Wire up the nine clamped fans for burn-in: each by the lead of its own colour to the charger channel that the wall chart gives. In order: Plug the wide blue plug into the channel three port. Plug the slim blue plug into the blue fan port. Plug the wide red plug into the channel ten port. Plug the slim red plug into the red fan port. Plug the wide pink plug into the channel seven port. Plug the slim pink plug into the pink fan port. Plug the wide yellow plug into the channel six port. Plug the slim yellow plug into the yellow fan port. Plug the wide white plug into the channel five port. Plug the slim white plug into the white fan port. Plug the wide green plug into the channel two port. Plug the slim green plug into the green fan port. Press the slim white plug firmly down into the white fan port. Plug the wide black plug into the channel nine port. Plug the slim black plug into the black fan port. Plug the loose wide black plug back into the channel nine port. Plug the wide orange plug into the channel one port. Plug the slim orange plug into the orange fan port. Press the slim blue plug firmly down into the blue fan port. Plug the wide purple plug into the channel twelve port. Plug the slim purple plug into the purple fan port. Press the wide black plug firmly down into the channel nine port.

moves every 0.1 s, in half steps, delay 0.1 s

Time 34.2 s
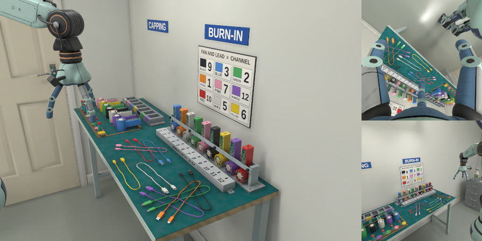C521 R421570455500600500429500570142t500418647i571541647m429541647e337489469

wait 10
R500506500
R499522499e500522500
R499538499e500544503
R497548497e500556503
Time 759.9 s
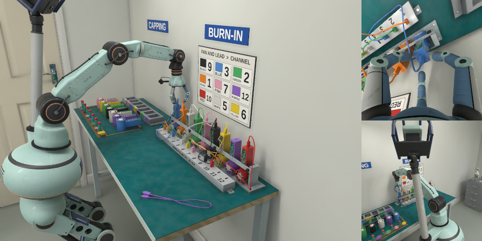C521 R492621641503600495551503586058t500463644i532518644m468519644e420547594

R497478503m498501500
R490462504t500500499
R472448499t500499500
R449442489
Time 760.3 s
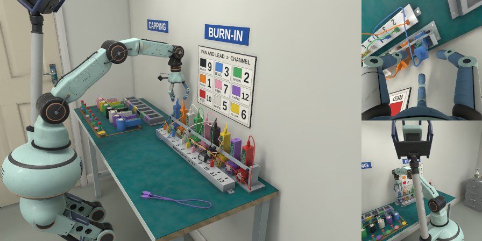C521 R491615641503600496551502586067t500459644i536521644m464521644e419546594

R425450474501500501500
R408468459503500503500
R402482452503500503500
R399490452503500503500
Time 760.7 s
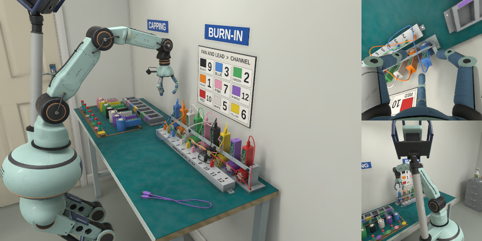C521 R474606635503600497551501586068t500458644i537521644m464521644e407530586

R397494456503500503500
R398496460501500504500
R407496466501500504500
R425498474
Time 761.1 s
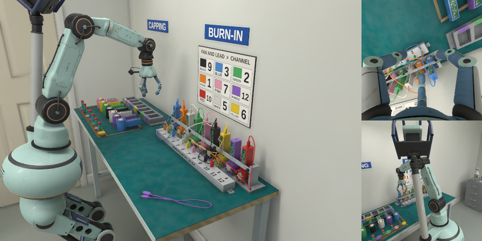C521 R451605626502600499551500586068t500458644i537521644m464521644e389516574

R443500482500500503500
R459500488
R478500493500500503500
R493500498
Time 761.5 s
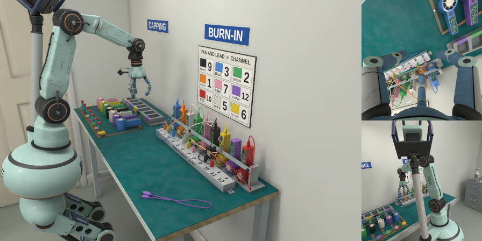C521 R440604622501600500551500586068t500458644i537521644m464521644e380511568

hold
hold
hold
B500498500
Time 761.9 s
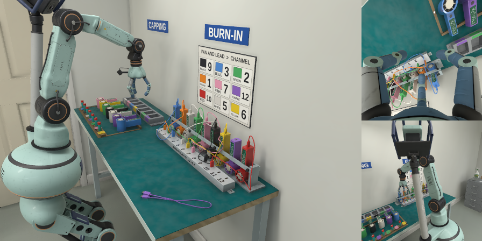C521 R440604622500600500551500586068t500458644i537521644m464521644e380511567

B499496500
B499494500
B498491500
B498488500
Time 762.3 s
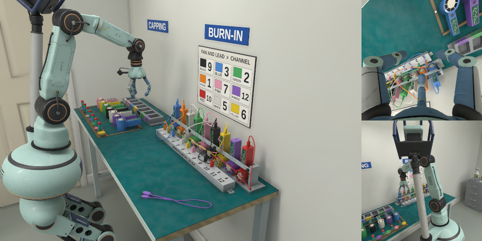C521 R440604620500600500551500586068t500458644i537521644m464521644e381511566

B497486500
B497483500
B496481500
B496479500
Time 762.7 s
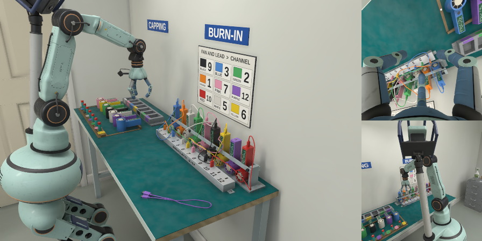C521 R442604614500600500551500586068t500458644i537521644m464521644e382511560

B495476500
B495474501
B495472501
B495471500
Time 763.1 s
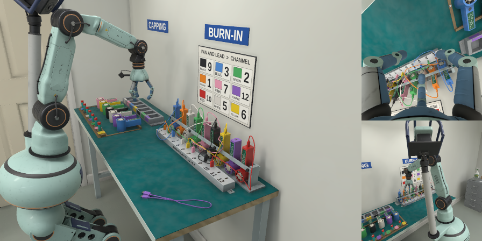C521 R446604604500600500551500586068t500458644i537521644m464521644e386511550

B494469500
B493467500
B493465500
B493465500
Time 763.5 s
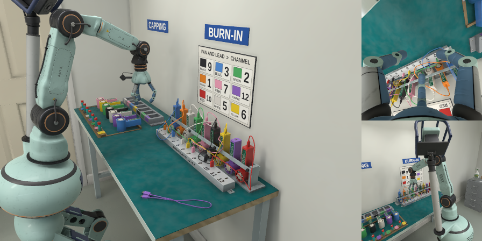C521 R450604590500600500551500586068t500458644i537521644m464521644e390511537

B493464501
B493463501
B493461500
B492460500
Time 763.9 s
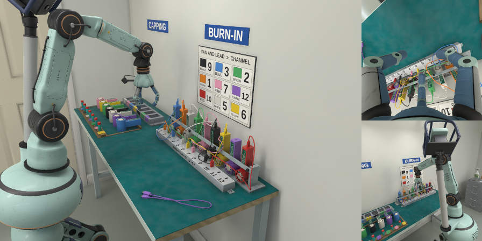C521 R455604575500600500551500586068t500458644i537521644m464521644e395511522

B492461500
B492461500
B492460500
B493460501
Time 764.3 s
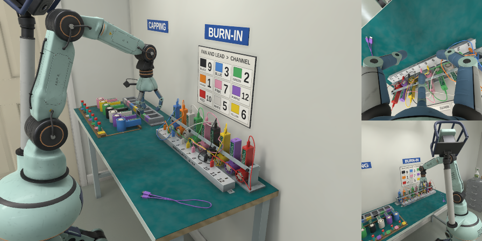C521 R461604558500600500551500586068t500458644i537521644m464521644e400511505

B493460501
B492461500
B492462500
B493462500
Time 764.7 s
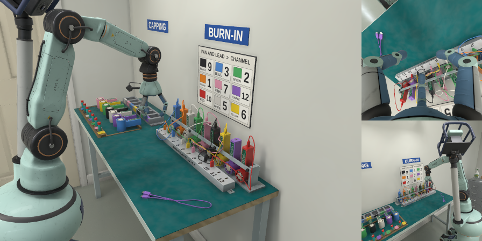C521 R466604541500600500551500586068t500458644i537521644m464521644e406511488

B493463500
B493464500
B493465500
B494467501
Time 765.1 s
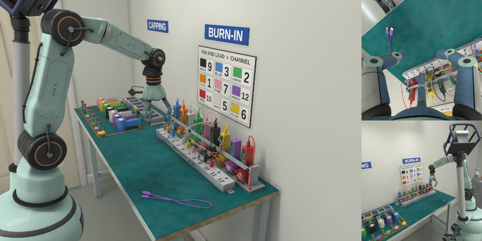C521 R471604526500600500551500586068t500458644i537521644m464521644e411511473

B494469501
B494471500
B494472500
B495473500
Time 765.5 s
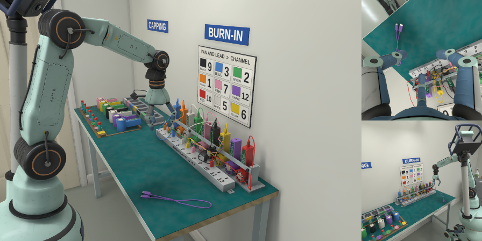C521 R476604513500600500550500586068t500458644i537521644m464521644e416511459

B495475500
B496477500
B496480500
B497483500
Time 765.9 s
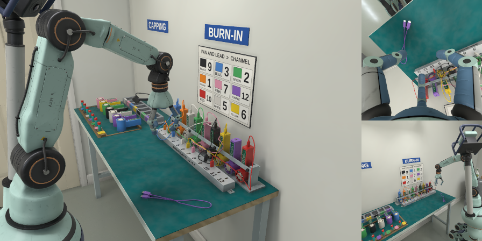C521 R479604504500600500550500586068t500458644i537521644m464521644e419511449

B497486500
B498488500
B498490500
B498492500
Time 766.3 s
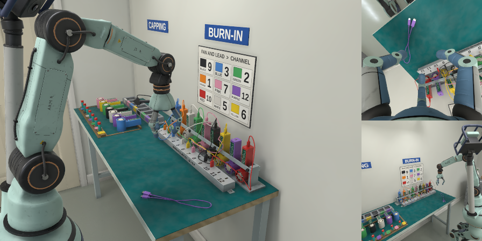C521 R481604497500600500550500586068t500458644i537521644m464521644e421511442

B499495500
hold
hold
hold
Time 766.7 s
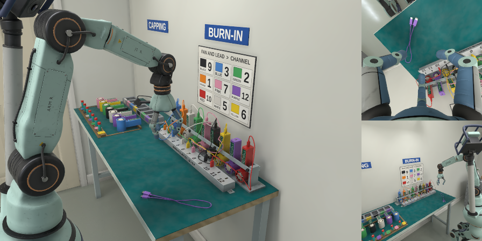C521 R482604495500600500550500586068t500458644i537521644m464521644e422511440

hold
hold
hold
R493518495499496499500
R482536489497490497500
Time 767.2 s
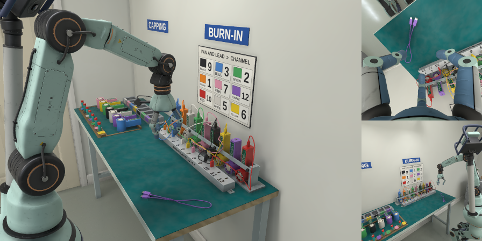C521 R481605495500600500550500587068t500458644i537521644m464521644e422511440

R474556483496480493500
R467572479496472490500
R459588476492462488500
R453596473488454487500
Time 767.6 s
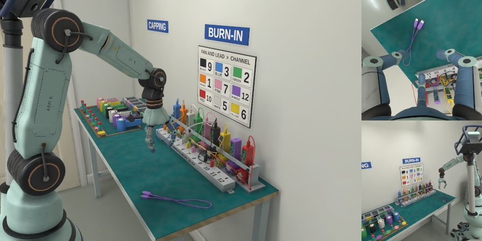C521 R475619491506600497535501594068t500458644i537521644m464521644e421511439

R454600474488454487500
R460598474488458490500
R467590479489466491500
R478576488492478494500
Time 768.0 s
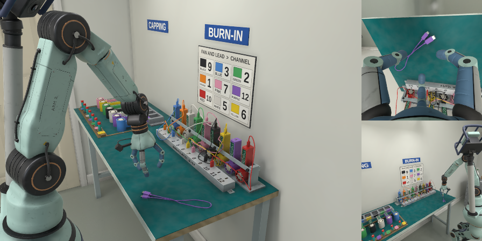C521 R467641485517598491502509600068t500458644i537521644m464521644e423512444

R486560494497490497500
R494542497
R499522499500500500500
hold
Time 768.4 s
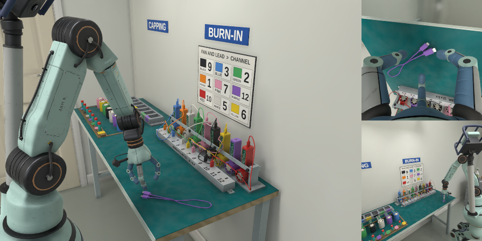C521 R464652484520597490496511599068t500458644i537521644m464521644e428516452

hold
hold
R497522497
R496542496
R499542499
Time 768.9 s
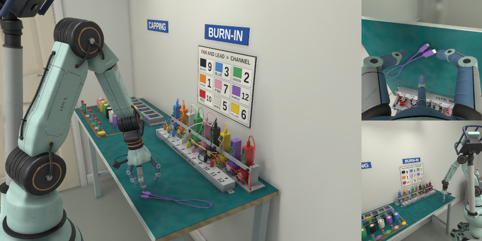C521 R464654484520597490496511599068t500458644i537521644m464521644e430518454

R500530500
R500518500
R501510499
R510506496
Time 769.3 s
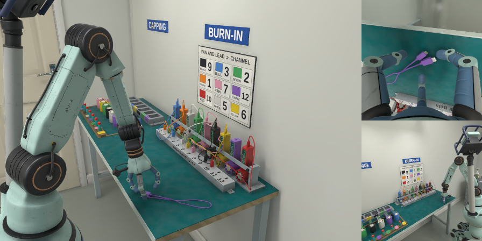C521 R464662484520597489496512599068t500458644i537521644m464521644e434521459

R520502492
R526500493
R527498494
R530500500
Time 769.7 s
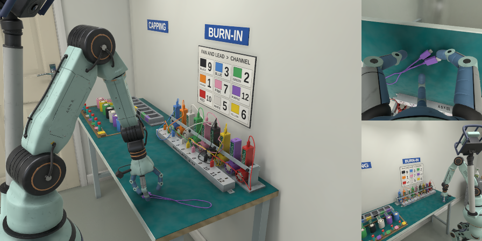C521 R467662483520597490496511599068t500458644i537521644m464521644e435522459

R531500507
R529500514
R523500519
R519500521
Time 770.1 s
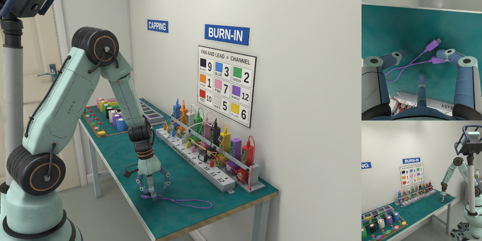C521 R474662484520597490496511599068t500458644i537521644m464521644e438523459

R519498521
R512494513
R504488504
R500474500
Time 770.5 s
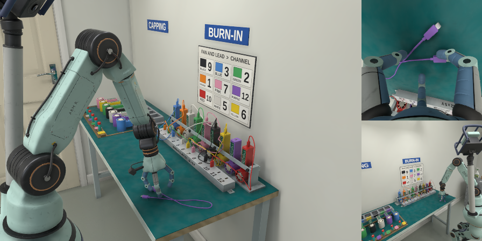C521 R478662487520597489496512599068t500458644i537521644m464521644e439525461

R499464501t500504496i495497493m505497493
R494478511503504503500t500509492i489494488m510494488
R486498521508510509500t500512489i490494490m510494490
R483508523513518518500t500510493i491495495m509495495
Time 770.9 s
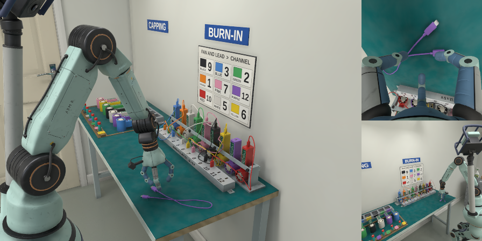C521 R477656488519598490497510599056t500463640i531518638m470518638e436522458

R486506521520528525500i492495498m508495498
R491506519523532528500i495497499m505497499
R492506518520530528500t500503499i496498500m504498500
R491504517516522523500t500505499m502499500
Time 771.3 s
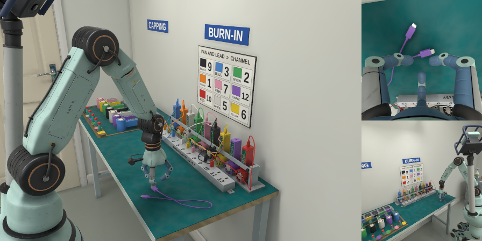C521 R473658494502600501515498599034t500473633i521512633m480512632e439523457

R492502515511516517500t500504499i499499499m501499499
R497502508507508510500t500506497i493496496m506496496
Rt500501499i497498499m502499499
R500500500t500504498i492496496m507496496
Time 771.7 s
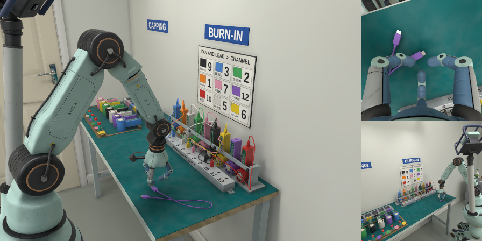C521 R472658497490599510527493596026t500478632i518510631m482510631e442525457

Rt500500501i500500501m500500501
R499504499500502500500t500500502i504502503m497502503
R496522493500504500500i505503503
R495540488500506500500t500499501m497502502
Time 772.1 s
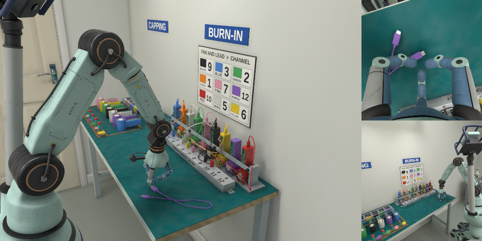C521 R471659497490599511528492596021t500480632i515508631m485509631e442525457

R496540490
R499530496
R500518500
R500512500
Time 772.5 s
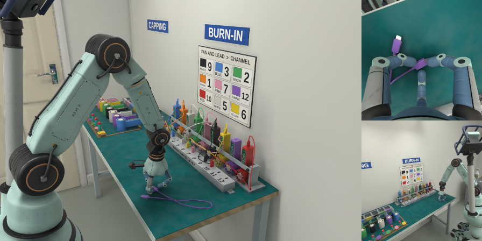C521 R471666495490599511531493595026t500479632i518510633m482510633e446528460

R500508500
R500506500i500500501
R500506500
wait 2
Rt500505500i497498501m504498500
hold
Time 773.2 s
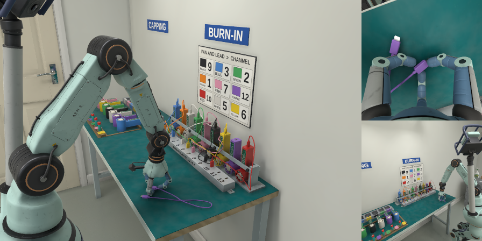C521 R471668495490599511531492595026t500479632i518510631m482510632e447529460

Rm504498500
Rt500499500i497498501m504497500
Rm499500500
Ri500500501m501499500
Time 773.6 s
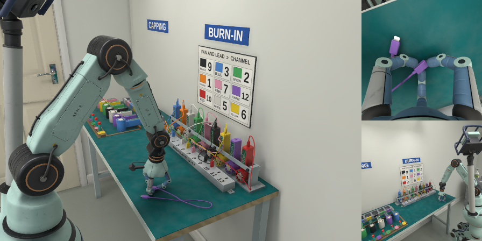C521 R471668495490599511531492595021t500482633i518510632m486509633e447529460

Rt500503499i497499500m503498498
Rt500505498i495497498m506496496
Ri494497498m507496496
Rt500504498i494497498
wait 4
R499500499
R499494499
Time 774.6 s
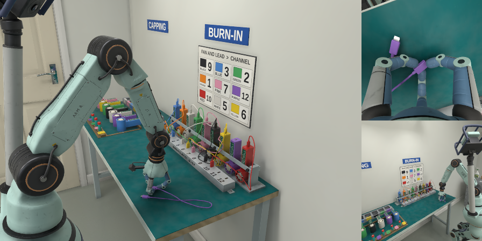C521 R471668495490599511531492595018t500484632i516509630m487508632e447529460

R501482499
R501470499t500503498i498499500m505496497
R500466500t500502499i499500500m503497498
R499468501
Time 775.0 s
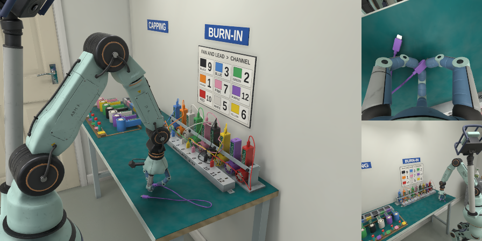C521 R471663495490599511531492595017t500484632i515508631m487508632e445527458

R501474501
R500488500m503496497
R500498500
hold
